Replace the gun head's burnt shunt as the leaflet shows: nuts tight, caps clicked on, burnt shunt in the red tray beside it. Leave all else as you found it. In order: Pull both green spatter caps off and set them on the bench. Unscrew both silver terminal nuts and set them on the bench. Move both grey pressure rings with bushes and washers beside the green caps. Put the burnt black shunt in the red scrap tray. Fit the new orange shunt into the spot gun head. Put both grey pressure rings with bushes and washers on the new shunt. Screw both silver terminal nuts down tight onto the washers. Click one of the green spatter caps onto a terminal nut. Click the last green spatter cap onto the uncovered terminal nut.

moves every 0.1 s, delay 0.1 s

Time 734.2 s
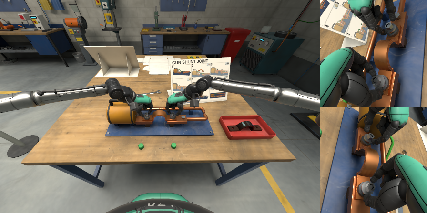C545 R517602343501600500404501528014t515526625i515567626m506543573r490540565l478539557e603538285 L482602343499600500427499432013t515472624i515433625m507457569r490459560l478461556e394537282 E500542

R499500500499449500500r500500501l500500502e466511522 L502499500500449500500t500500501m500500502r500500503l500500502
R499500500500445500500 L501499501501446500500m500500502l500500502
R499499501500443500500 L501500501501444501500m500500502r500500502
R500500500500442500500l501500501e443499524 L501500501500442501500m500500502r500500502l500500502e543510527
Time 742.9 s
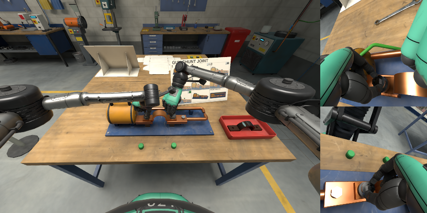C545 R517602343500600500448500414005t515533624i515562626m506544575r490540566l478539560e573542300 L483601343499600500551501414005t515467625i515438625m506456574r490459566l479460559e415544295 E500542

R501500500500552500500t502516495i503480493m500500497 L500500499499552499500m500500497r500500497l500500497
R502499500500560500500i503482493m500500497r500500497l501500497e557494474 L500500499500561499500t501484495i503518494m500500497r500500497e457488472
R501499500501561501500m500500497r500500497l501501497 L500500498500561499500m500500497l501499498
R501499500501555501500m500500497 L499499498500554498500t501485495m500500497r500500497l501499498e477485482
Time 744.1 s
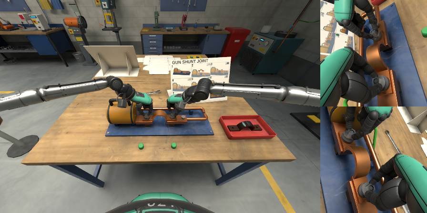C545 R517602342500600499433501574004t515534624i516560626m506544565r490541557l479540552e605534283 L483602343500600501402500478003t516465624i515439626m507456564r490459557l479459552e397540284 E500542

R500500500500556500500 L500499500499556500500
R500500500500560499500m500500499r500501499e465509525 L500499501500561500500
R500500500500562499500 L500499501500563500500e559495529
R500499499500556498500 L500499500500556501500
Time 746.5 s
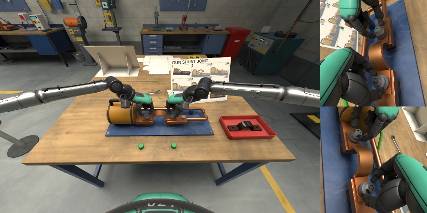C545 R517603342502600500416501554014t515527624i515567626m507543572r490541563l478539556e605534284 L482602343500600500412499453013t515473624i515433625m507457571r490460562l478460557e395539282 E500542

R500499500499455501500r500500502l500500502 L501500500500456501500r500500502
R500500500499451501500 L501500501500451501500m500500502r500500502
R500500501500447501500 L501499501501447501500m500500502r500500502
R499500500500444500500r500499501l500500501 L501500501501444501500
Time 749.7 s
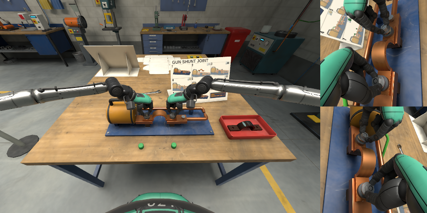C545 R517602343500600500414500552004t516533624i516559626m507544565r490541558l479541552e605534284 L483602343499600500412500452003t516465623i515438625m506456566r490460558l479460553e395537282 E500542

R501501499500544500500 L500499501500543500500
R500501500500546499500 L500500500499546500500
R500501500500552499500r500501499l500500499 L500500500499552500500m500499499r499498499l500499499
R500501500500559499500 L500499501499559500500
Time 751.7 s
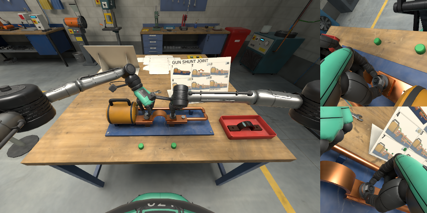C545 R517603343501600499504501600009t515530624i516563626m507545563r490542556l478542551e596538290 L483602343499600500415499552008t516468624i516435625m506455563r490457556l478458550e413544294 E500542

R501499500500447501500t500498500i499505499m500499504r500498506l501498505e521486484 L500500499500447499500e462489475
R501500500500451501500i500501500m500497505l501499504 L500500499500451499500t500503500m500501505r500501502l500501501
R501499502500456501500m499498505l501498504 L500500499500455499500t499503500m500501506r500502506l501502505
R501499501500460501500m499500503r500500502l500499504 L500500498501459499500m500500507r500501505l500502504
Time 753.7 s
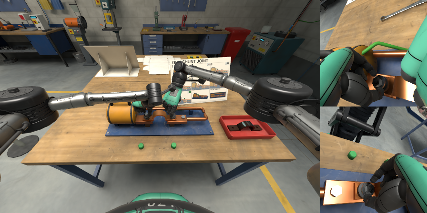C545 R517602343500600500456500410014t515526624i515567626m506543574r490540566l478539560e571542300 L483601343500600500562500422014t515474625i515433625m507456574r490460566l478461559e418546296 E500542

R501500500t499504500i500494500 Lt500494500i501505500
L500499499500501500500
R501500500500502500500t500504500i501494500 L500499499500502500500t500494500i501505500
R500500500500505500500t500504500i500496500 L500499500500504500500t500494500i500505500
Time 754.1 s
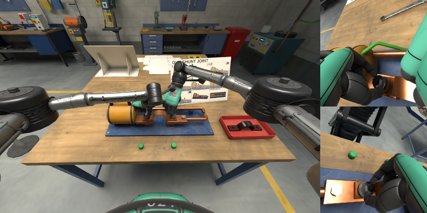C545 R517602343500600500456500410009t515529624i515563626m506543574r490540566l478539560e571542300 L483602343500600500562500421009t515470625i516436625m507456574r490460566l478461559e418546296 E500542

R500500500500511500500t500504500i500499499 L500500500500510500500t500495500i500503500
R500500500500518500500t500504500i500499499 L500500500500519500500t500497499i500503499e485493494
R501501500500534500500t501500500i500496499 L500500499500536500500t500491497i501509497m500500498r500499498l501500499
R500500500500549500500t501506498i501489497m500500498r500500499l501500499e549501482 L500500499500552499500t501485494i503516494m500500497r500500497l501500497
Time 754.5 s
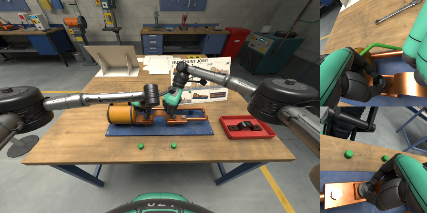C545 R517602343500600500444500417005t515533624i515563626m506544575r490540566l478539560e575543299 L483602343500600500550500413005t516467625i515438626m507456574r490460566l478461559e414545295 E500542

R501500500500558500500t502512496i503483495m500500497r500500497l501500497 L499500498500561499500t501482494i503517494m500500497r500500497e454487472
R501500500500559500500t502516494i504480493m500500497 L499500498500562499500i503518494m500500497r500500497l501500497
R501500500501554501500m500500497r500500497 L500500499500556499500m500500497r500500497e473487479
R501500500501547501500m500500497r500500497l501500498 L499500499500549498500m500500497r500500497l500500498
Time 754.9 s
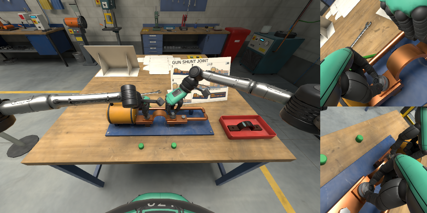C545 R517602343502600500403501476004t515534624i516561626m506544572r490540563l479539557e594542291 L483602343499600500475500403003t516465624i516438626m507456571r490460562l479461556e399540285 E500542

R501500499501542501500m500500497l501501498 L499500499500544498500m500500497r500500497l500500498
R501501499500540500500m500500497r500500497l500500498e516481489 L499500500500542499500
R501500499500539500500m500500497r500500497l500500498 L499499500500541499500m500500497r500499497l500499498
R500501499500539500500e507498494 L500500500500541499500
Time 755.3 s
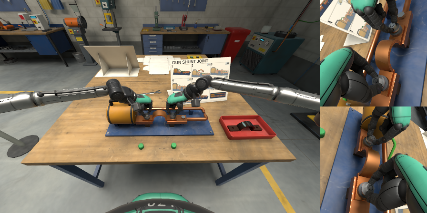C545 R517603343500600500407501536004t514533624i518560626m506544568r490540560l479540555e604537284 L482602343499600501422500438003t516465624i515438626m507456567r490460559l479460554e394537282 E500542

R500501499500542499500t504516495m500500497r500501498l500501498e504519495 L500500500500544500500m500500497l500499498e515521510
R501501499500546499500e498528498 L500500500499548500500
R501501500501539500500t507516495i500482493m500501497l500501498 L500500500499540500500t498485494m500499498r500499499l500499499
R501501500501522500500r500501499 L501499499500522499500
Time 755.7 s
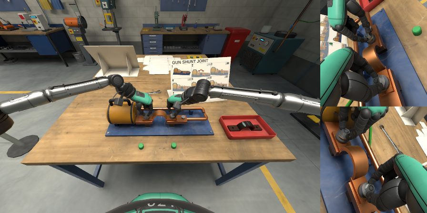C545 R517603342500600499442501581004t512533624i518560626m507544565r490540558l479541552e605541283 L482602343500600500400500494003t517465624i515438626m507456564r490459557l478459551e400543286 E500542

L500499499500507500500
Ri503484495r499501499l500501499 L500499499t497484494r499498499
R500500500
R500500500500503499500 L500499499500503500500
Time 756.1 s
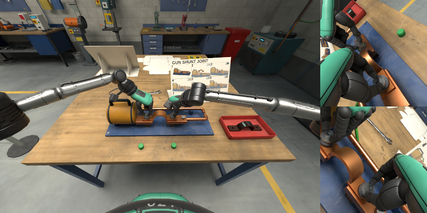C545 R517603343499600500458500591005t515533624i516560625m507545563r490541557l478541551e604543283 L483602343501600500401501514004t517465624i515438626m507455563r490458556l478458551e403545288 E500542

R500500499500517499500i502483494r500502499 L500499499500517500500
R500500499500530500500 L500499500500530501500
R500500500500526500500 L500499500500526501500
hold
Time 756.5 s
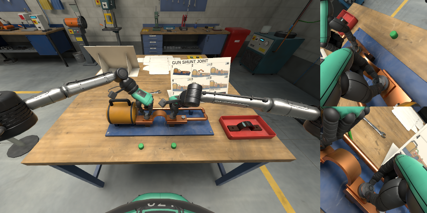C545 R517603343500600500478500597005t514533624i516560626m507545563r490543556l478542551e602544285 L483602343501600500406501534004t517465624i515438626m507455563r490457556l478458551e408546291 E500542

Rt508517495i503484494 Lt495484495i503519493
hold
hold
R500501499500518500500 L500499500500518500500
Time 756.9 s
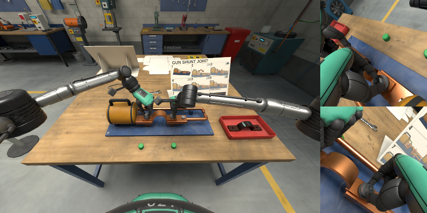C545 R517603343500600500488500599005t514532624i517559626m507545563r490543556l478542550e600545286 L483602343500600500410501543004t517465625i515438626m507455563r490457556l478458551e411546292 E500542

R500501499500533500500e477505515 L500499500500532500500
R499500499500527500500 L500499500500527500500
R500500500500512499500
Rt510517494i501483494
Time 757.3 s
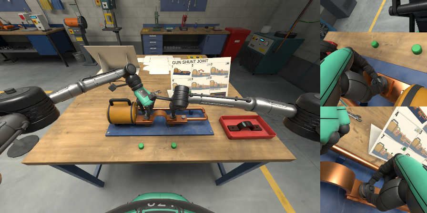C545 R517602343500600500517500599005t512532624i517560626m507545563r490543556l478542550e595546290 L483602343501600499426501567002t517465625i516440625m507455563r490457556l478458551e418546296 E500542

L502499502
hold
Rt505509498i501491497 Lt497492497i502509497
Rt499500500i501500500 Lt500499500i500500501
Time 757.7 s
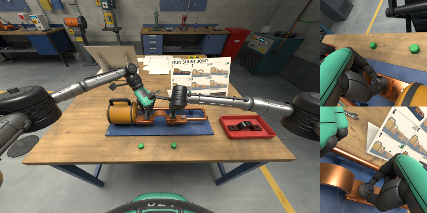C545 R517602343500600500519500598005t513532624i515560626m507545563r490543556l478542550e594546291 L482602343500600499427501569002t517465625i516440625m507455563r490457556l478458551e419546296 E500542

Rt498499500i501501500 Lt500501500i500499500
Rt498498500i501501500 Lt499501500i499498500
R499496500t500498500i501501500 L501494500t498502499
R500487499t500497500i500502500 L500483497t498502499i499498499
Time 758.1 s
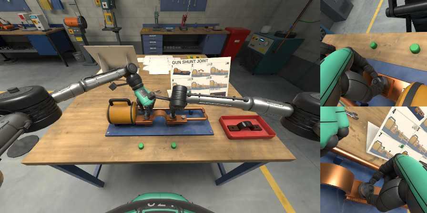C545 R517603343500600500520500598008t512531624i516563626m507545563r490543556l478542550e594546291 L483602343500600499428501569005t519467625i515438626m507455563r490457556l478458551e419546296 E500542

R500483493500495501500t502492500i500509499m500499504r500498504l500499503 L499480490500492500500t498510499i500492499m500502503r500502504l500501503
R500486482500487500500t502490500i499511499m500498507 L496489480500476500500t498513500i500488500m500501504r500501504e460494481
R500496471500479500500m500499509r500498507l501498506 L494503470500463500500i500491500m499501507r500502507l501502506e445498468
R500506464500475500500t501496500i499504500r500500504l501499503 L492513463500456499500t499505500m499501507e441500458
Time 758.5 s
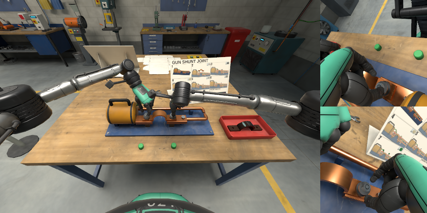C545 R517598340500600500512500599018t513524624i516570625m507543566r490542559l478541553e596544289 L482596339500600500419500558017t516475624i515430625m507456566r490458559l478459553e411544293 E500542

R501516462500471500500t501499500m500501504r500500504l501498503 L493519461500454499500m499500506r500500503l500500503e447500455
R501522463500468500500r500500502l501499503 L494520466500454499500m500500504r500500502l500500502
R501525466499467500500m500500502r500500502 L495521470499455499500r500500502
R501526469499468500500r500500502l500500502 L496523472499457499500
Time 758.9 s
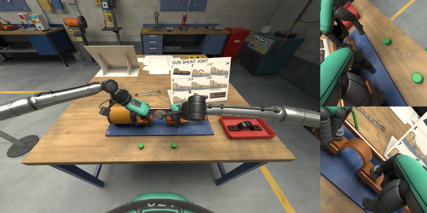C545 R517603325500600501473500596024t514520624i515574625m507544573r490541564l479539557e607545280 L479603326499600501400499500024t515480624i515426625m506457573r490459563l478460558e391543277 E500542

R501526472500471500500e516500481 L497523472499458499500r500500502l501500501e482508471
R501524475500474501500r500499501 L497521475500459499500e489515476
R500521481500479501500 L497519480500464499500
R500520488499488500500 L498520487501478500500
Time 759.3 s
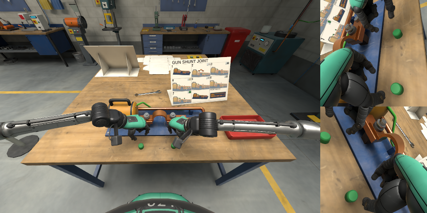C545 R517613313500600501437500577024t515520624i515574625m507543574r490541566l479539559e614545272 L477612315500600499417500444024t515480624i515426625m506457574r490459566l479461559e383546265 E500542

R501517495 L498520493
R500510499 L499513497
L499505500500500500500
hold
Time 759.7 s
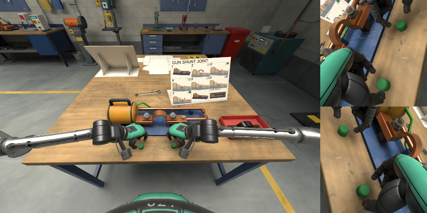C545 R517619310500600500429501570024t515520624i515574625m507543574r490540566l479539559e614547271 L476619311500600500430500429024t515480624i515426625m506457574r490459566l479461559e382550262 E500542

hold
hold
Lt500502501i500498501m500500502
Lt500509502i501490502m499498516
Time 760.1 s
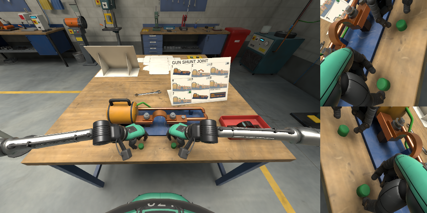C545 R517619310500600500429500570024t515520624i515574625m507543574r490540566l479539559e614547271 L476619311500600501430501429024t515480624i515426625m506457574r490459566l479461559e382550262 E500542

Lt500521501i503482501m498486536
Lt500526498i506476499m499455546
Lt500522497m499441533
Li506487497m502457513
